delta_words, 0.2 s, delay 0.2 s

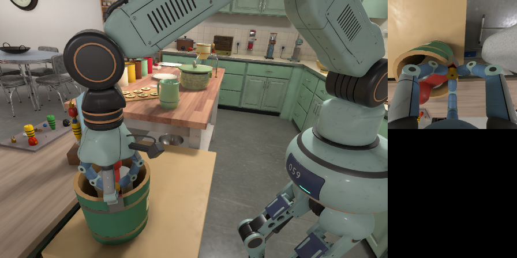R -138 302 306, -1 100 1, -69 0 -72, 20, tips 0 -18 133, 15 9 133, -16 10 133. Base. Camera 1189, 3 45 89, 100 -7 0

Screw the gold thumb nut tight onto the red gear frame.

R down 1 near 1 cw 56 close 18t500510494i487492491m513492490 B500500500
